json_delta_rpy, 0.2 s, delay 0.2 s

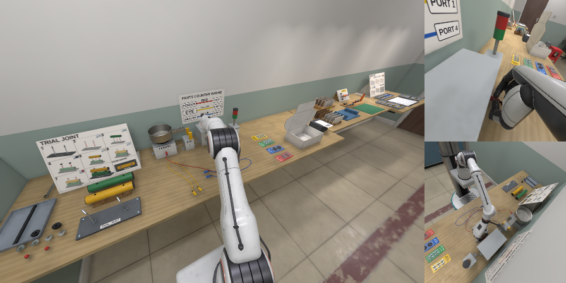R 817 -326 38, 35 -2 -93, -7 -100 -1, 0, tips 22 53 154, 26 79 157, 9 64 89, -14 61 79, -31 60 72. Base. Camera 19 117 707, 72 -35 -60, -44 -90 0

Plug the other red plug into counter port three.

{"arm": {"position": {"x": -2.6, "y": -0.6, "z": -0.3}}}
